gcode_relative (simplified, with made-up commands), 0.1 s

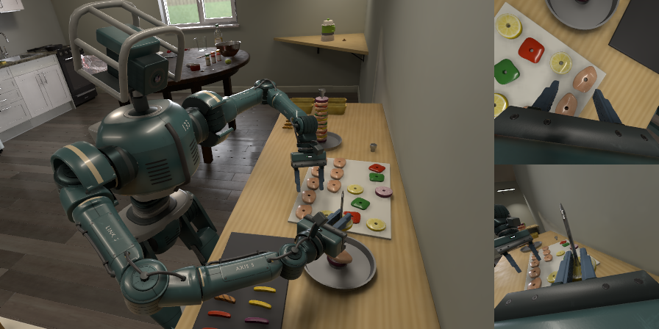R 545 160 169, 16 99 -3, 99 -16 0, 14. L 366 330 97, 23 -30 -93, -79 -61 0, 65. Base. Camera 764 -464 704, -56 67 -50, 80 60 -9

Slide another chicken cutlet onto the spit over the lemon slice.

T1 G91 G1 X-0.2 Y-0.3 Z-22.2 A0.0 B0.0 C0.0 S14.2
T2 G91 G1 X-7.4 Y12.9 Z-12.7 A0.3 B0.2 C-1.8 S65.1
